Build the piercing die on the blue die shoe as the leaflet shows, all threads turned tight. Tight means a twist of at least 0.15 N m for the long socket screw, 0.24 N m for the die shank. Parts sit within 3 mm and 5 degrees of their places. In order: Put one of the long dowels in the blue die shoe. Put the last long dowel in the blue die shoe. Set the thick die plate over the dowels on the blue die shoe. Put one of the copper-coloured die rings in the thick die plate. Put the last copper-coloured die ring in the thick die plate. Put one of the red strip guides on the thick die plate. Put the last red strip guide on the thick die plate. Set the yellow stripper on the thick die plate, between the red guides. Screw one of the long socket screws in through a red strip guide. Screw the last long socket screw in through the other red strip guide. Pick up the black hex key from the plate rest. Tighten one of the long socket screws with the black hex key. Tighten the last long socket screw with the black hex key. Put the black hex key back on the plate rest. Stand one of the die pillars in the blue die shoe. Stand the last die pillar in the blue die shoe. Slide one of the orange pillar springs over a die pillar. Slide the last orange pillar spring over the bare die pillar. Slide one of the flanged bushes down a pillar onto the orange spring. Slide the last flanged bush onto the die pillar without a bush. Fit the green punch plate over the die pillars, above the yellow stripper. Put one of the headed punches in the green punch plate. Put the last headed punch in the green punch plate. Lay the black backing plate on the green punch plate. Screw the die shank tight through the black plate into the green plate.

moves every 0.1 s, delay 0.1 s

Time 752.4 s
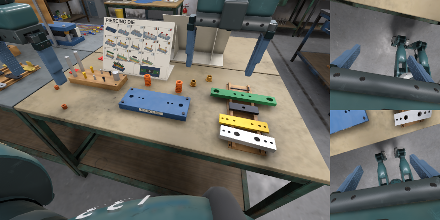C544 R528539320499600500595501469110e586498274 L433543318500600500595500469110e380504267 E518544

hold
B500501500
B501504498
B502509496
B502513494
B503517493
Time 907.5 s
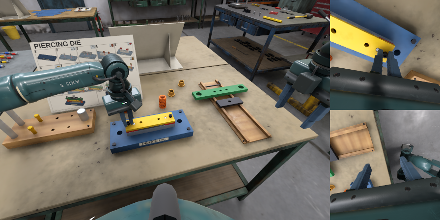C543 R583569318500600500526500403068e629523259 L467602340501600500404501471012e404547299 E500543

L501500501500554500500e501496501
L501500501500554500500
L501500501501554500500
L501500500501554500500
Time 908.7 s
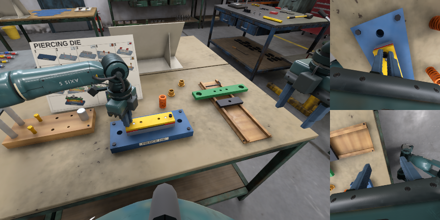C543 R583569318500600500526500403068e629523259 L467602340501600501546499589012e404544300 E500543

L501500500500554500500
L501500500500555500500
L501500500500554500500
L501501500500553500500
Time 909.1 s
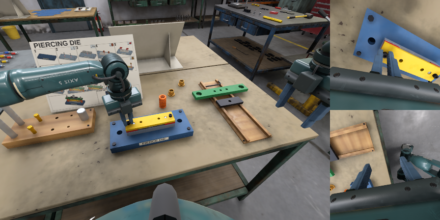C543 R583569318500600500526500403068e629523259 L467602340501600501595499530012e404544300 E500543

L501501499500554500500
L501501499500555500500
L501501499500554500500
L500501499500553500500e500497500
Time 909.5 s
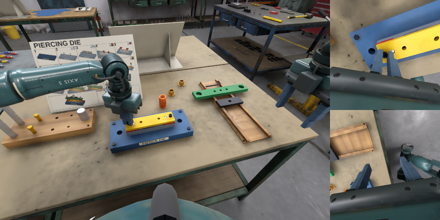C543 R583569318500600500526500403068e629523259 L467602340501600501589499455012e404544299 E500543

L500501500500543500500
L500501500500522500500
hold
hold
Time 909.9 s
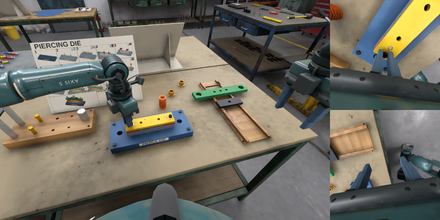C543 R583570318500600500526500403068e629523259 L467603340502600501565499424012e404544300 E500543

L500500500500500500512
hold
hold
hold
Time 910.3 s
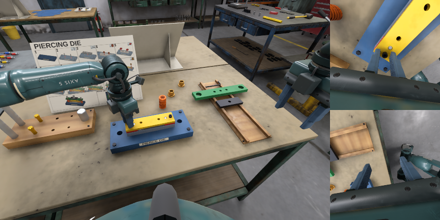C543 R583570318500600500526500403068e629523259 L467603340501600501565499424024e404543299 E500543

L500500500500496500500
L500500500500478500500
L500500500500458500500
L500500500500449500500
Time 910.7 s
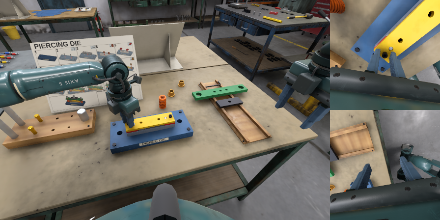C543 R583570318500600500526500403068e629523259 L467603340501600501590499456024e404544299 E500543

L500500500500447500500
L500500500500446500500
L500500500500445500500e500499500
L500500500500446500500
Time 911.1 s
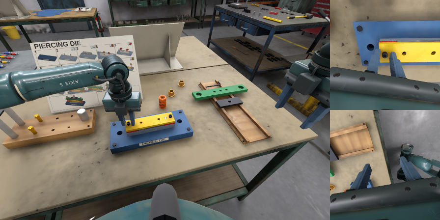C543 R583570318500600500526500403068e629523259 L467603340501600501597499522024e404545299 E500543

L500500500500446499500
L500500500500446499500
L500500500500446500500
L500500500500446500500e501498501
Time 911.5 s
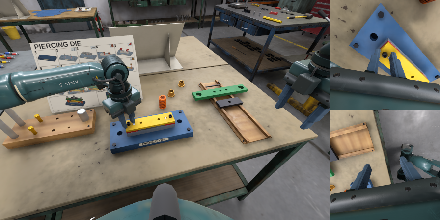C543 R583570318500600500526500403068e629523259 L467603340501600501553499585024e404545299 E500543

L500500500500446500500
L500500500500446500500
L500500500500446500500
L500500500500446500500
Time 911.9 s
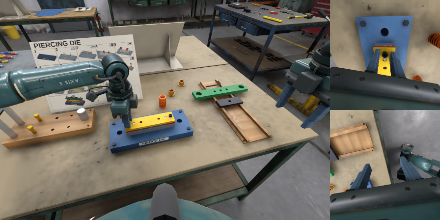C543 R583569318500600500526500403068e629523259 L467602340501600501478499598024e404544300 E500543

L500500500500446499500
L500500500500446500500
L500500500500446500500
L501500500500446500500
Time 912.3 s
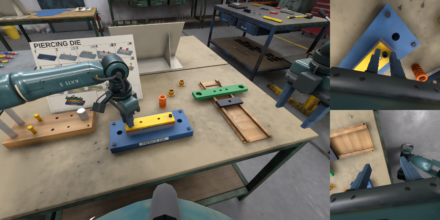C543 R583569318500600500526500403068e629523259 L467602340501600501411501545024e404546299 E500543

L500500500500446500500e500499500
L500500500500446500500
L500500500500446500500
L500501499500447500500
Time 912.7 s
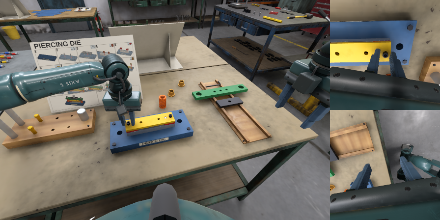C543 R583569318500600500526500403068e629523259 L467602340501600500402501478024e404546299 E500543

L500500500500447500500
L500500500500446500500
L500500500500446500500e500500500
L500500500500446500500
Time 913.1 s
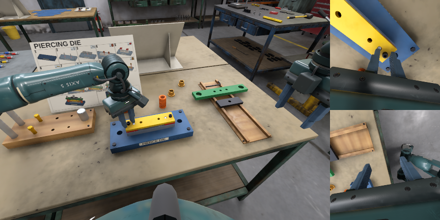C543 R583569318500600500526500403068e629523259 L467602340501600501454501411024e404547299 E500543

L500500500500446500500
L500500500500446499500
L500500500500450499500
L500500500500468500500
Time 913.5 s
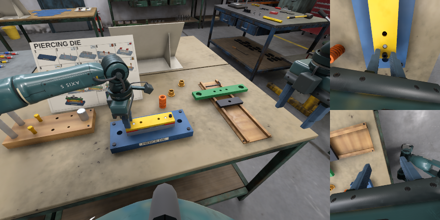C543 R583569318500600500526500403068e629523259 L467602340502600501518500402024e404548299 E500543

L500500500499487500500
hold
L500500500500500500500
hold
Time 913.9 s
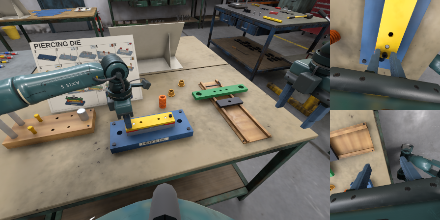C543 R583569318500600500526500403068e629523259 L467602340502600500530500404024e404548299 E500543

hold
L500500500500500500477
hold
hold
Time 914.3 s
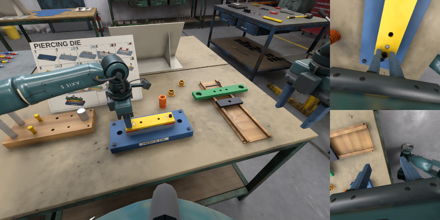C543 R583569318500600500526500403068e629523259 L467602340501600500530500405012e404548299 E500543

hold
hold
hold
L500500500500504500500
L500500500500524500500
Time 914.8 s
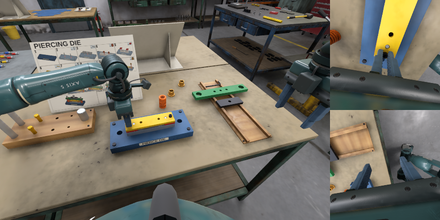C543 R583569318500600500526500403068e629523259 L467602340501600500528500404012e404548299 E500543

L500500500500545500500e499495500
L500500500500555500500
L500500500500557500500
L500500500500558500500
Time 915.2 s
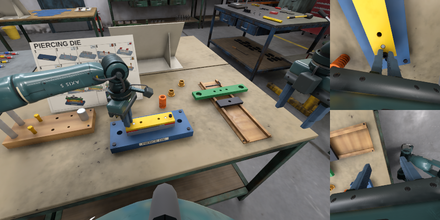C543 R583569318500600500526500403068e629523259 L467602340501600500448501415012e404547299 E500543

L500500500501558500500
L500500500501557500500
L500500501500558500500
L500500501500558500500
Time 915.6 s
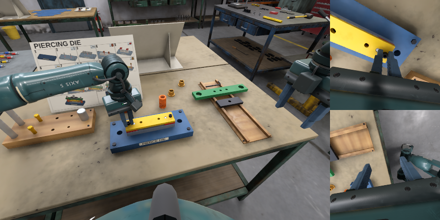C543 R583569318500600500526500403068e629523259 L467602340501600500404501471012e404546299 E500543

L500500501501558500500
L501500501501558500500
L501500501500558500500
L501500501500558500500e501495501
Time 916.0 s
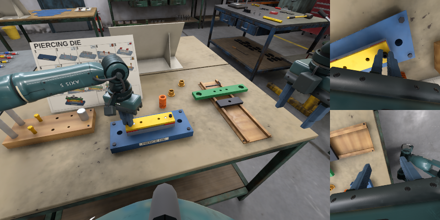C543 R583569318500600500526500403068e629523259 L467603340501600500414501552012e404546300 E500543

L501500501501558500500
L501500501501558499500
L501500501500558499500
L501500500500557500500
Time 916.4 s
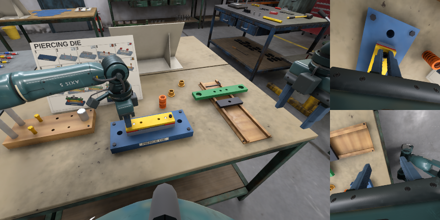C543 R583570318500600500526500403068e629523259 L467603340501600500481500598012e404545299 E500543

L502500500500558500500
L502500500500558500500
L502500500500558499500
L501500500500558500500
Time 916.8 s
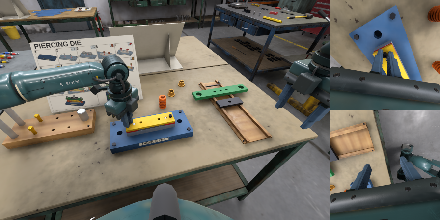C543 R583570318500600500526500403068e629523259 L467603340501600501568499573012e404545299 E500543

L501500500500559500500
L501500499500558500500
L501500499500558500500
L501500499500558500500
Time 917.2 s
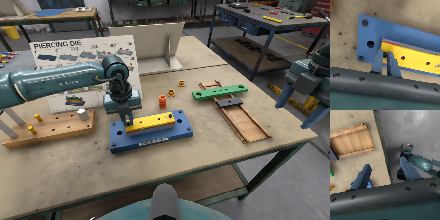C543 R583570318500600500526500403068e629523259 L467603340501600501600499508012e404545299 E500543

L501500499500558500500
L501500499500558500500e501495501
L500500499500554500500
L500500499500535500500
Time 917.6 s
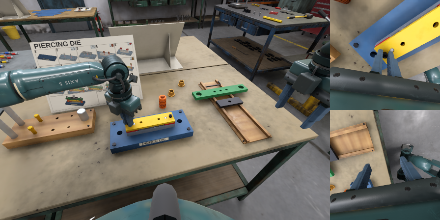C543 R583569318500600500526500403068e629523259 L467603340502600501574499433012e404543299 E500543

hold
hold
hold
L500500499500500500512
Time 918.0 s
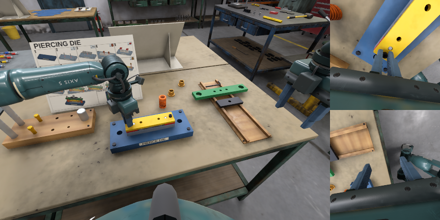C543 R583569318500600500526500403068e629523259 L467603340502600501566499425012e404543299 E500543

hold
L500500500
hold
L500500501500487500500
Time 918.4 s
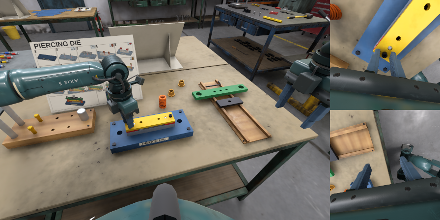C543 R583569318500600500526500403068e629523259 L467603340502600501566499425024e404543299 E500543

L500500500500465500500
L500500500500449500500
L500500500500443500500
L500500500499442500500
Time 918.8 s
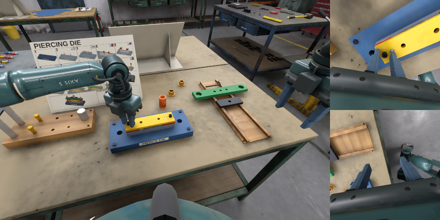C543 R583569318500600500526500403068e629523259 L467603340501600501598499478024e404544299 E500543

L500500500499442500500
L500500500500442500500
L500500500500442500500e498498499
L500500500500442500500
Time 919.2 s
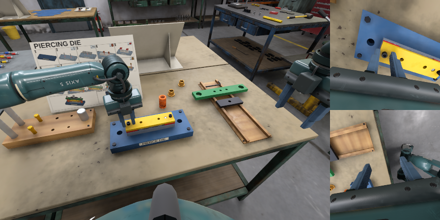C543 R583569318500600500526500403068e629523259 L467602340501600501575499566024e404544300 E500543

L500500500500442500500
L500500500500443500500
L499500500500442500500
L500500500500442500500
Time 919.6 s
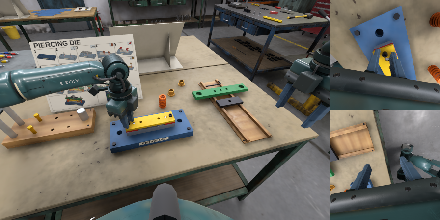C543 R583569318500600500526500403068e629523259 L467602340501600500501500600024e404544300 E500543

L500500500500442500500
L500500500500443500500
L500500500500443500500
L500500500500442500500e500499500
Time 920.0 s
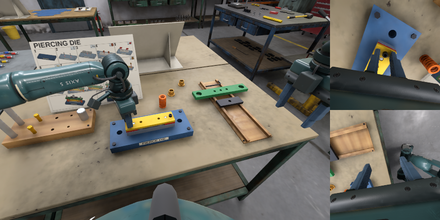C543 R583569318500600500526500403068e629523259 L467602340501600500434500575024e404545300 E500543

L500500500500442500500
L500500500500442500500
L500501500500442500500
L500500500500442500500
